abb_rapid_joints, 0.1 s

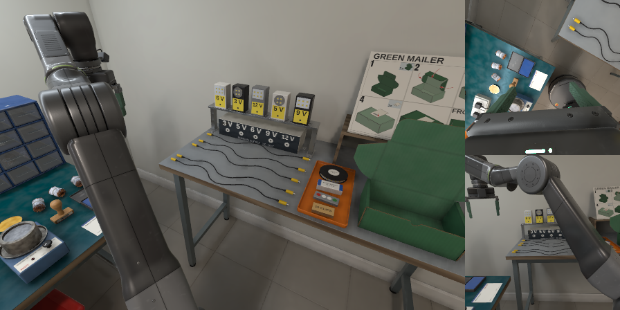R joints -19 45 20 0 115 35, 665 142 286, 0 0 -100, -28 -96 0, 110. Torso joints 283. Base. Head -18 32. Camera -82 -27 546, 80 -27 -53, -32 -95 0
MoveAbsJ [-19.3,45.0,19.7,-0.1,115.2,35.4], vmax, fine, tool0;
g_MoveTo 110.0;
Set_torso [282.6];
Set_base [0.0,0.0,0.0];
Set_head [-18.5,32.2];

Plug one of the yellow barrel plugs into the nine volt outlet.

MoveAbsJ [-19.3,44.9,19.8,-0.1,115.1,35.4], vmax, fine, tool0;
Set_base [44.8,-6.6,1.5];
